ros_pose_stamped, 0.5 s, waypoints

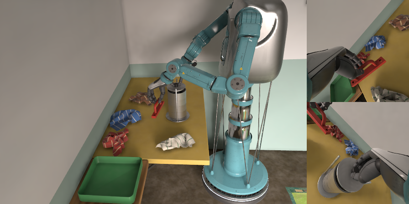R 391 117 222, 0 0 -100, 99 10 0, 16, tips 16 30 124, 24 62 125, 6 62 124. L 450 367 243, 0 0 -100, -100 9 0, 6, tips 15 -37 124, 24 -58 125, 7 -58 125. Base. Camera 175 1464 865, 23 -84 -48, -97 -22 -8
right_pose: {position: {x: 0.3913, y: 0.1172, z: 0.2215}, orientation: {x: -0.671, y: -0.742, z: 0.000, w: 0.001}}
right_gripper: {position: 0.0162}
right_thumb: {thumb_x: 0.0160, thumb_y: 0.0304, thumb_z: 0.1236}
right_index: {index_x: 0.0238, index_y: 0.0616, index_z: 0.1253}
right_middle: {middle_x: 0.0059, middle_y: 0.0615, middle_z: 0.1245}
left_pose: {position: {x: 0.4502, y: 0.3674, z: 0.2435}, orientation: {x: 0.676, y: -0.737, z: 0.000, w: 0.001}}
left_gripper: {position: 0.0060}
left_thumb: {thumb_x: 0.0155, thumb_y: -0.0368, thumb_z: 0.1236}
left_index: {index_x: 0.0236, index_y: -0.0578, index_z: 0.1251}
left_middle: {middle_x: 0.0067, middle_y: -0.0579, middle_z: 0.1245}
base: {forward: 0.0000, left: 0.0000, turn_left: 0.000}

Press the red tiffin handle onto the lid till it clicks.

right_pose: {position: {x: 0.3888, y: 0.1186, z: 0.2145}, orientation: {x: -0.671, y: -0.742, z: -0.009, w: -0.002}}
right_gripper: {position: 0.0017}
right_thumb: {thumb_x: 0.0161, thumb_y: 0.0474, thumb_z: 0.1186}
right_index: {index_x: 0.0218, index_y: 0.0506, index_z: 0.1213}
right_middle: {middle_x: 0.0054, middle_y: 0.0537, middle_z: 0.1214}
left_pose: {position: {x: 0.4501, y: 0.3674, z: 0.2436}, orientation: {x: 0.676, y: -0.737, z: 0.000, w: 0.001}}
left_gripper: {position: 0.0000}
left_thumb: {thumb_x: 0.0184, thumb_y: -0.0608, thumb_z: 0.1136}
left_index: {index_x: 0.0211, index_y: -0.0443, index_z: 0.1199}
left_middle: {middle_x: 0.0052, middle_y: -0.0466, middle_z: 0.1190}
base: {forward: 0.0000, left: -0.0001, turn_left: 0.000}
